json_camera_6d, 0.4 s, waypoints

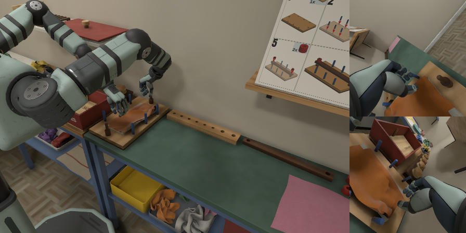R -131 -106 1132, 3 83 56, -83 -29 47, 20, tips 13 23 104, 17 56 105, 3 56 105, -11 55 102. L -240 -15 999, 3 84 55, -83 -28 47, 20, tips 13 -23 104, 18 -56 106, 4 -56 105, -11 -56 102. Base. Camera 694, 2 -81 -58
{"right": {"position": [-0.131, -0.106, 1.132], "rotation": [-0.552, 0.480, -0.682, -0.833, -0.290, 0.471], "gripper": 0.020, "thumb": [0.013, 0.023, 0.104], "index": [0.017, 0.056, 0.105], "middle": [0.003, 0.056, 0.105], "ring": [-0.011, 0.055, 0.102]}, "left": {"position": [-0.240, -0.015, 0.999], "rotation": [-0.550, 0.472, -0.689, -0.835, -0.281, 0.473], "gripper": 0.020, "thumb": [0.013, -0.023, 0.104], "index": [0.018, -0.056, 0.106], "middle": [0.004, -0.056, 0.105], "ring": [-0.011, -0.056, 0.102]}, "base": [0.000, 0.000, 0.000]}

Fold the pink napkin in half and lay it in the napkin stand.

{"right": {"position": [-0.137, -0.124, 1.115], "rotation": [-0.554, 0.481, -0.680, -0.833, -0.339, 0.438], "gripper": 0.021, "thumb": [0.013, 0.023, 0.104], "index": [0.017, 0.056, 0.105], "middle": [0.003, 0.056, 0.105], "ring": [-0.011, 0.056, 0.102]}, "left": {"position": [-0.245, -0.038, 0.988], "rotation": [-0.555, 0.473, -0.684, -0.832, -0.329, 0.447], "gripper": 0.020, "thumb": [0.013, -0.022, 0.105], "index": [0.018, -0.056, 0.106], "middle": [0.004, -0.056, 0.105], "ring": [-0.011, -0.056, 0.102]}, "base": [0.000, 0.000, 0.000]}
